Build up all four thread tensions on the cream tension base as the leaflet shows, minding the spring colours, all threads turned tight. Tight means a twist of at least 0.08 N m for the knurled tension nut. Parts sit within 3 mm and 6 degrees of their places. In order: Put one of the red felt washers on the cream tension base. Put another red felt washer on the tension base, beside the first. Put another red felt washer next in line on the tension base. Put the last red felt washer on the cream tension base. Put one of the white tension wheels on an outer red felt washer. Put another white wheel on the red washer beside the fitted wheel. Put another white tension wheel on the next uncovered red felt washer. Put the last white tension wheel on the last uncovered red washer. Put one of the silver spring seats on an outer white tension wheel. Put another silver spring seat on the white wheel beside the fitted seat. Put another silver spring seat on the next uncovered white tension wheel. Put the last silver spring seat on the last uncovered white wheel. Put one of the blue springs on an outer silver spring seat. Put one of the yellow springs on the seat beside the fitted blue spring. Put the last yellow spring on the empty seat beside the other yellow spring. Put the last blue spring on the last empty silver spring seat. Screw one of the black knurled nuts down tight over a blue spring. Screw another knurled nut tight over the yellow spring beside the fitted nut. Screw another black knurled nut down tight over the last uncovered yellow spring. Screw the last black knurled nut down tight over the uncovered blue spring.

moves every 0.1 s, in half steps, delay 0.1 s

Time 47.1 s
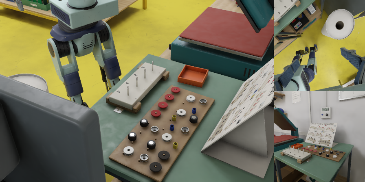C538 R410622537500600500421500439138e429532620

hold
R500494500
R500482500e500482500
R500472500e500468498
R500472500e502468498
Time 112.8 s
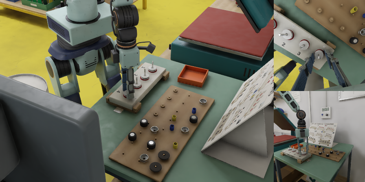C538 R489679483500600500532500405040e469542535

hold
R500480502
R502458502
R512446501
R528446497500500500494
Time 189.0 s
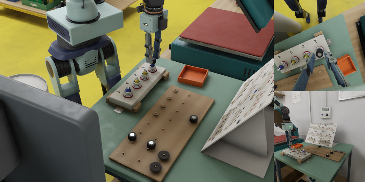C538 R513669523500600501563500578034e487539581

R498500500500450500500
R498500500500406500500
R500500500500386500500
R500500500500382500500
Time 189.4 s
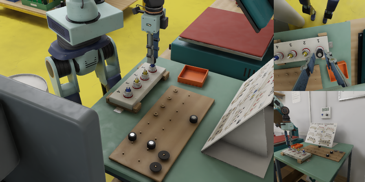C538 R513669523500600500530500595034e484537578

R502500500500380500500e477490477
R500500500500384500500
R500500500500382500500
R498500500500384502500
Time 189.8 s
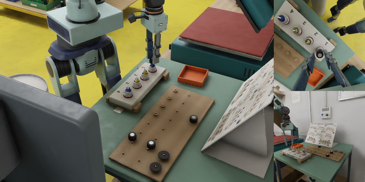C538 R513669523500600500435500576034e478535571

R500500502500382502500
R502500502502380500500
R500500500502384500500
R498500498500384500500
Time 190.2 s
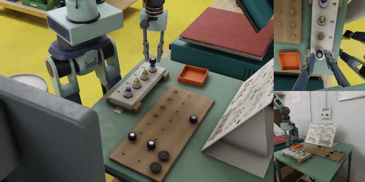C538 R513669523500600500400500508034e475534567

R500500500500384500500
R500500502500382500500
R500500500500382500500
R500500500500382500500e491498488
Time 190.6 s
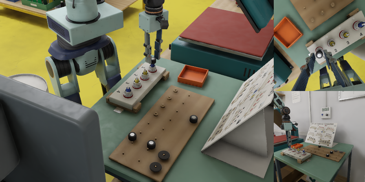C538 R513669523500600500431500428034e471533563

R500500500500382502500
R500500502500382502500
R500500500502384500500
R500500500502382500500
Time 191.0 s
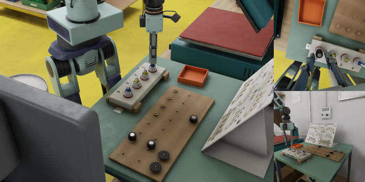C538 R513669523500600500513500401034e469533560

R500500500500384500500
R500500500500382500500
R498500500500380500500
R500500500500380500500
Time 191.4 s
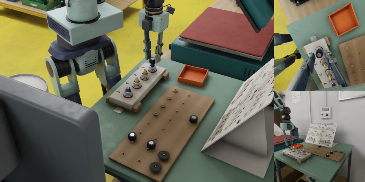C538 R513669523500600500586500448034e466533556

R500500502500384500500e492500490
R500500500500384500500
R500500500500384500500
R500500500500390500500
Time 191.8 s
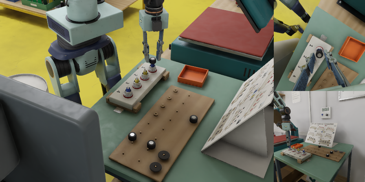C538 R513669523500600500589500546034e463533552

R500500500502434500500
R500500500502476500500
hold
R500500500500500500487
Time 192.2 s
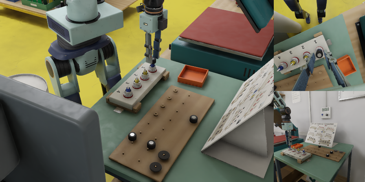C538 R513669523500600501562500578034e462533551

hold
hold
hold
R500500500500510500500
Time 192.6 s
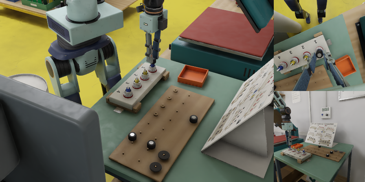C538 R513669523500600501562500578026e462533551

R500500500500550500500
R500500500498594500500
R500500500498616500500
R500500500500618500500
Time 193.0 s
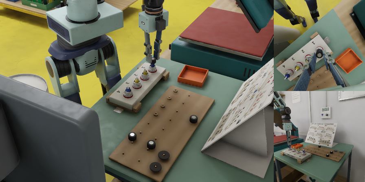C538 R513669523500600500586500550026e463533552

R500500500500618500500
R500500500500620500500
R500500500500618500500
R498500500500616500500e515500521
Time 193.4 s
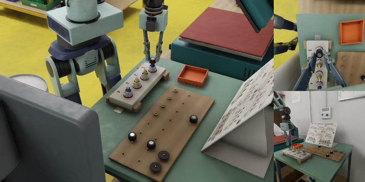C538 R513669523500600500588500453026e466532556

R498500500500618500500
R498500500500618502500
R498500500500618502500
R498500500500616500500
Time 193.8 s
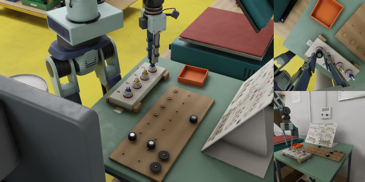C538 R513669523500600500529500404026e469533559

R498500500500618500500
R498500500500620500500
R498500500500620500500
R498500500500618500500
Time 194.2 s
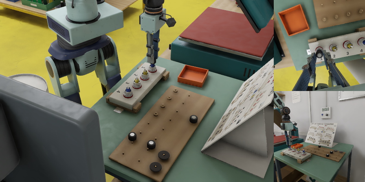C538 R513669523500600500444500417026e471533563

R498500500500618500500
R498500500500618500500
R498500500500618500500
R498500500500618500500e521506525
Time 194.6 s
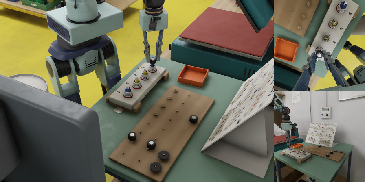C538 R513669523500600500400500492026e474533566

R498500498500616500500
R498500498500618500500
R498500498498618500500
R498498498498616500500
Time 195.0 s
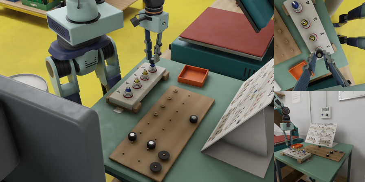C538 R513669523500600501433500574026e478535571

R498498498500618500500
R498498498500618500500
R498498498498616502500
R498498498498608502500
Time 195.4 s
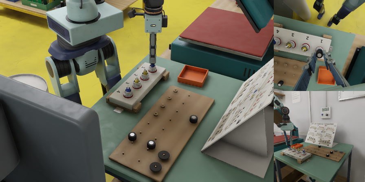C538 R513669523501600501515499599026e483537577

R498498498498568500500
R498498498498524500500
hold
hold
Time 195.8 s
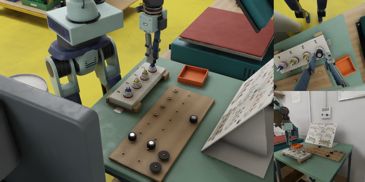C538 R513669523501600500563500577026e487539581

R498498498500498502510
R498498498500498502508
hold
R502500500
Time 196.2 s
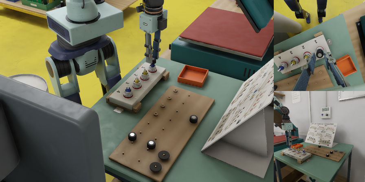C538 R513669523500600500563500578034e487539581

R502500500500490500500
R500502500500450500500
R500500500500406500500
R500500500500386500500
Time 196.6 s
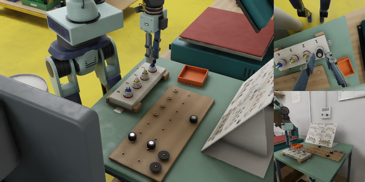C538 R513669523500600500540500591034e484537578

R500500500500384500500e477488473
R500500500502380500500
R500500500502382502500
R500500500500382500500
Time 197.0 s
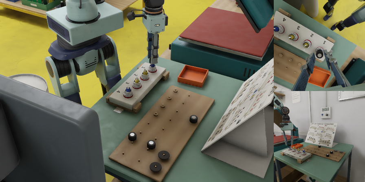C538 R513669523500600500454500589034e479535572

R500500502500382500500
R500498500500382500500
R500500500500382500500
R500500500502384500500
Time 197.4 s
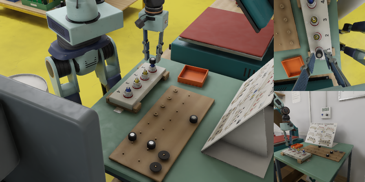C538 R513669523500600500405500530034e476534568

R500500500502380502500
R500500500500382500500
R500500500500382500500e487498489
R498500500500382500500
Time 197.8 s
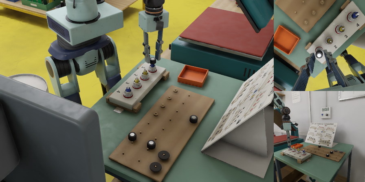C538 R513669523500600500417500444034e472533564

R500500500500380500500
R500500500500382500500
R500500500500382500500
R500500500500384500500
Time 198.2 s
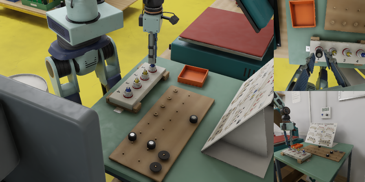C538 R513669523500600500492500400034e469533560

R500500500500384502500
R500500500500382502500
R500500500500384500500
R500500500502382500500e491500488
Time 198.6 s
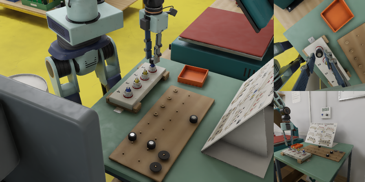C538 R513669523500600500572500431034e467533557

R500500502502382500500
R502502502500382500500
R500500500500384500500
R500500500500382500500
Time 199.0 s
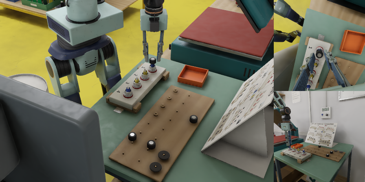C538 R513669523500600500599500514034e465533554

R500500500500390498500
R500500500500432500500
R500500500500476500500
hold
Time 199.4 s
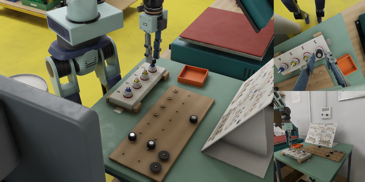C538 R513669523500600500564500577034e462533551

R500500500500500500487
hold
hold
hold
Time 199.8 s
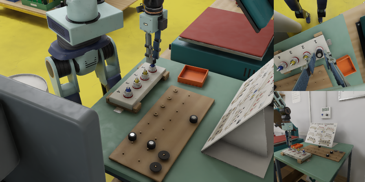C538 R513669523500600500563500578026e462533551

R500500500500508500500
R500500500500550500500
R500500500500594500500
R500500500500614500500
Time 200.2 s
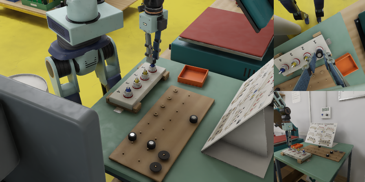C538 R513669523500600500574500567026e463533551

R500500500500616500500
R500500500500618500500
R500500500500618500500
R500500500500616500500
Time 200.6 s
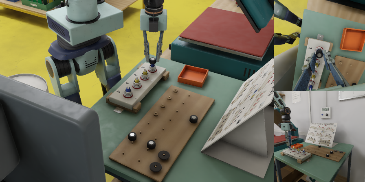C538 R513669523500600500596500473026e466533555

R498500500500616500500
R498500500500618500500
R498500500500616500500
R498500500500618500500
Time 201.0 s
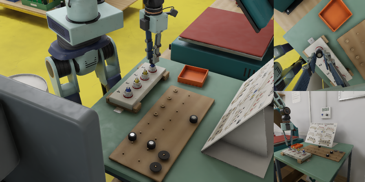C538 R513669523500600500550500413026e467533557

R498500500500618500500
R498500500500618502500
R498500500500616502500
R498500500500620500500
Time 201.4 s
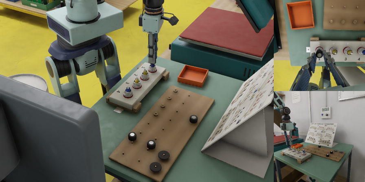C538 R513669523500600500464500407026e470533561

R498500500500616500500e517502521
R498500500500616500500
R498500500500616500500
R498500498500618500500
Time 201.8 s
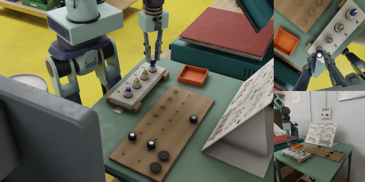C538 R513669523500600500402500482026e474533566

R498500498500616502500
R498500498500618502500
R498500498498620500500
R498500498498618500500
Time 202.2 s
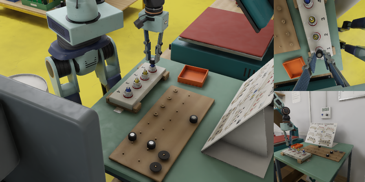C538 R513669523500600501417500556026e476534569

R498500498498616500500
R498500498498618502500
R498498498500618502500e532514535
R498498498498618500500
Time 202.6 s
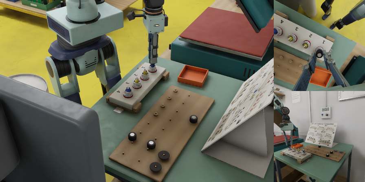C538 R513669523500600500493500600026e481536574

R498498498498610500500
R498498498498566500500
R498498498500522502500
hold
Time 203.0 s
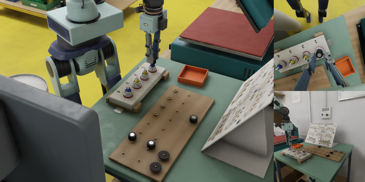C538 R513669523500600500562500578026e486539580

hold
R500500498
R500500500498500500510
R500500500498498500508
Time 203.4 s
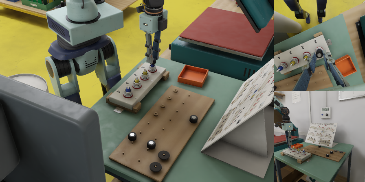C538 R513669523500600501563499578026e487539580

R500500500500498500500
hold
R500500500500492500500
R500500500500450500500
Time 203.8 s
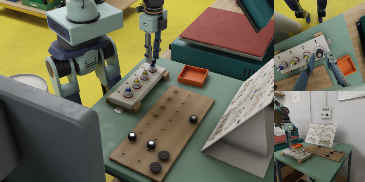C538 R513669523500600500563500578034e486539581

R500502500500406500500
R500500500500386500500
R500500500500382502500
R500500500500382502500
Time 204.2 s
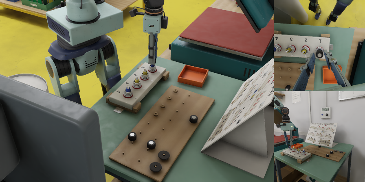C538 R513670523500600500509500600034e482536576

R502500500502382500500
R500498500502384500500
R500498500500384500500
R500500500500384500500
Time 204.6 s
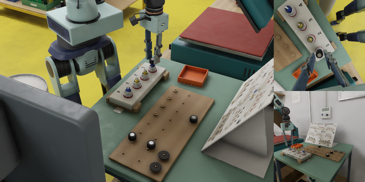C538 R513669523500600500427500568034e477534570

R500500500502384500500
R500500500502382500500
R500500500500382500500
R500500502500382500500e489498488
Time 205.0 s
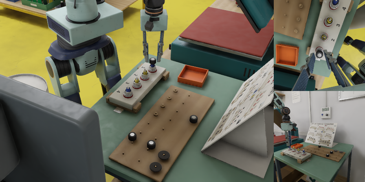C538 R513669523500600500401500487034e473533565

R500500502500380500500
R500500500500382500500
R498500498500382500500
R500500500500382500500
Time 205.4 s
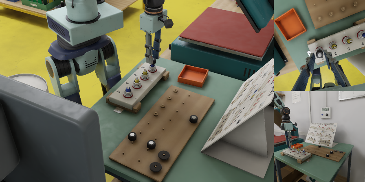C538 R513669523500600500459500409034e470533561

R500500502500380500500
R500500500500384502500
R500500500500382502500
R500500500500380500500
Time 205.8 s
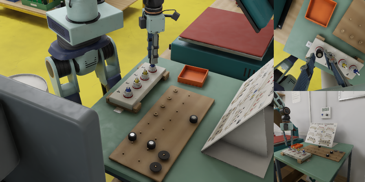C538 R513669523500600500546500411034e467533557

R500500500500382500500
R500500500500384500500
R500500500502382500500e491502488
R500500500502382500500
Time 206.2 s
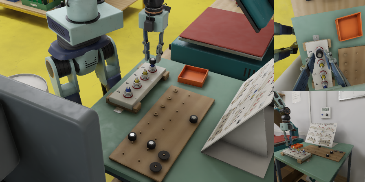C538 R513669523500600500595500470034e465533554

R500500500500382500500
R500500500500382500500
R500500500500390500500
R500500500500432500500
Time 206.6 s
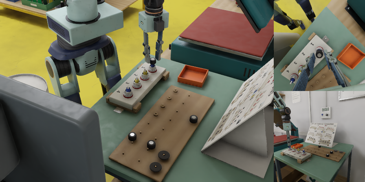C538 R513669523500600500583500555034e463533551

R500500500500476500500
R500500500
R500500500500500498480
hold
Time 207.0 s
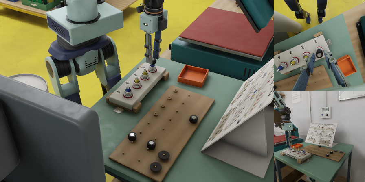C538 R513669523499600500563500578034e462533550

hold
hold
R500500500500508500500
R500500500500550502500
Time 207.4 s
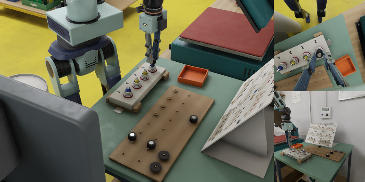C538 R513669523500600500563500577025e462533550

R500500500500594502500
R500500500500614500500
R500500500500616500500
R500500500500618500500
